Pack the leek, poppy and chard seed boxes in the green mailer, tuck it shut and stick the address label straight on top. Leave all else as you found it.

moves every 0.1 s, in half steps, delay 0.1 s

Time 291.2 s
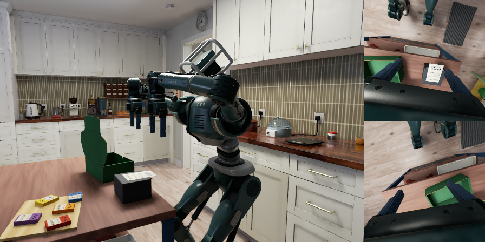C507 R435543565500600499545499411110e431500640 L472543495501600500544500410110e530499450

B520463511
B520463511
B519464511
B519466510
B518468510
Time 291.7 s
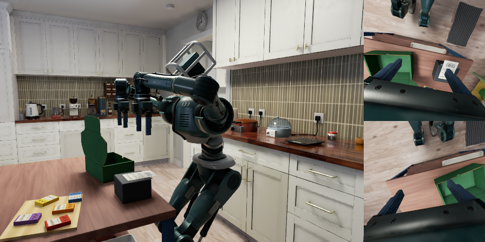C507 R417543574500600499549499413110e410500648 L457543505501600500548500412110e516499462

B517470509
B515472508
B513475507
B512478507
B510481506
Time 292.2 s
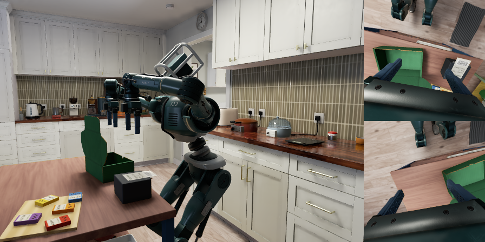C507 R403543579500600499551499414110e394500654 L445543513501600500551500414110e506499471

B508485505
B506489503
B504493502
B502496501
hold
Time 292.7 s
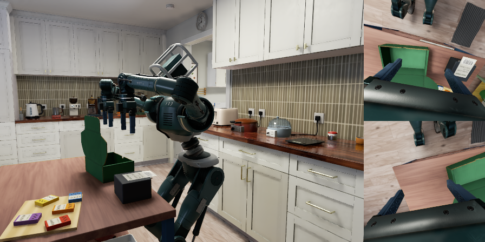C507 R398543581500600499552499415110e388500656 L441543515501600500552500415110e502499474

hold
hold
E510500
E535498
E565497
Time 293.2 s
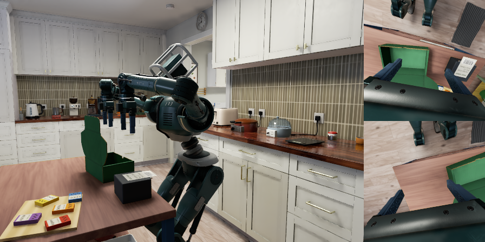C507 R398543581500600499552499415110e388500656 L441543515501600500552500414110e502499474

E587496
E588496
E568497
hold
hold
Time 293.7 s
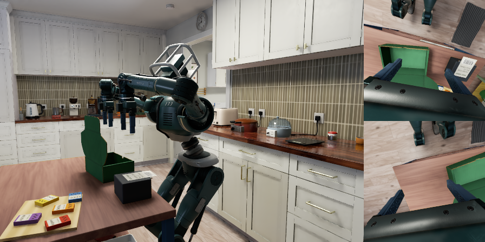C507 R398543581500600499552499415110e388500656 L441543515501600500552500414110e502499474

hold
hold
hold
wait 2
R505506491499510498460 L503500487
R514512479498522494460 L506500472
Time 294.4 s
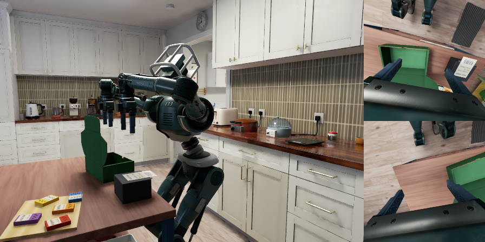C507 R398544581500600499550499413104e388500655 L441543514501600500552500414110e503499474

R525524461494538489460 L510500446
R534532447491552486460 L515500423
R541536439493562485460 L518500411
R541538436492566484460e497502461 L520500407
R541538436492566481467 L520500404
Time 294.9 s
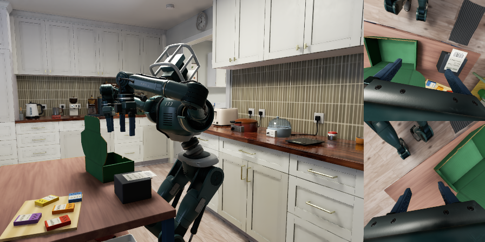C507 R408552566511599490502490401059e386502646 L445543494501600501552500414110e514505471

R541538436494564479500 L520500404e537512495
R540538434495564478500 L520500404
R540536434497564477500 L520500404
R541538436498564476500 L518500408
R539536440498560476500 L516500415
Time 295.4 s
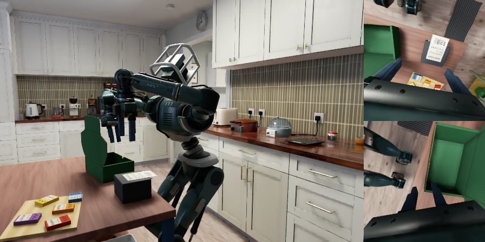C507 R419563549522595477443493418035e386505634 L451543468501600501552500414110e522509470

R527526455499546480500e503506469 L512498436
R517516471498530488500 L510500461
R509508485498516494500 L505500481
R503504495 L501500492
hold
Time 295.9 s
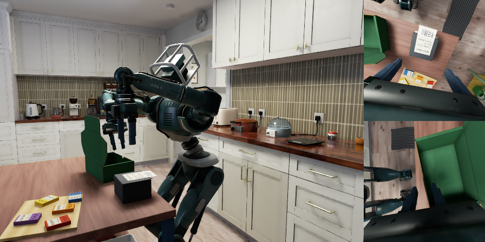C507 R424567541525592470423500436035e386506629 L453543457501600501552500414110e523510469

R500500500500500500500
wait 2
R500514500
R500528500
R500540500
R500544500
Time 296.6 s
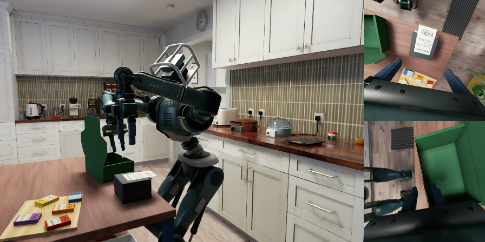C507 R424571541525592470423500436035e386509628 L453543457501600500552500414110e523510469

R501544502
R500538500
R500530500
R500518500
hold
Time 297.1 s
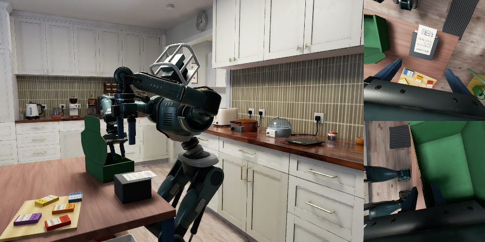C507 R424581541525592470423500436035e385514627 L453543457501600500552500414110e523510469

hold
R500500500500500500492
hold
R500500500500500500492
R500500500500500500492
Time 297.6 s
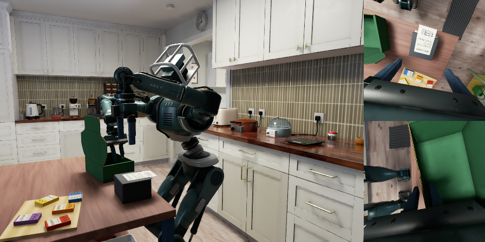C507 R424582541525592470423500436023e385514627 L453543457501600500552500414110e523510469

R500500500500500500492
R500500500500500500492
R500500500500500500494
R500500500500500500496
R500500500500500500497
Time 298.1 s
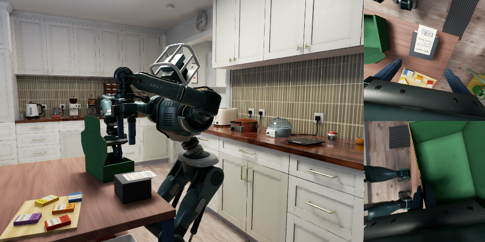C507 R424582541525592470423500436004e385514627 L453543457501600500552500414110e523510469

R500500500500500500497
hold
hold
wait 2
R493500503
R484500505500504500500
